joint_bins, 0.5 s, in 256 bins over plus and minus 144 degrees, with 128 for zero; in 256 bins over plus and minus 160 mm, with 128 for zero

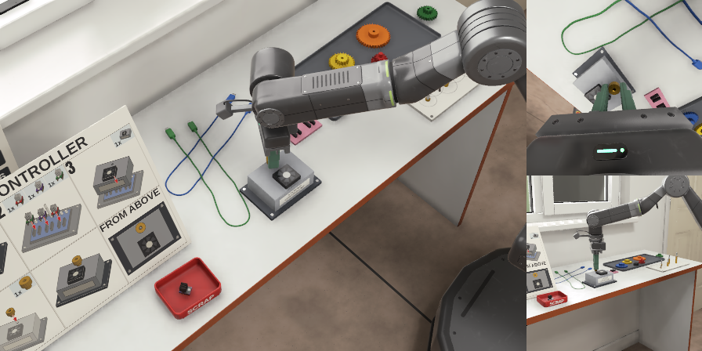R joints -36 53 53 0 74 168, 618 327 814, 0 0 -100, 74 -67 0, 21. Torso joints 305. Camera 64 1062 1980, 37 -47 -80, -79 -61 0

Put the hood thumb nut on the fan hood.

128 128 128 128 129 128 82 128
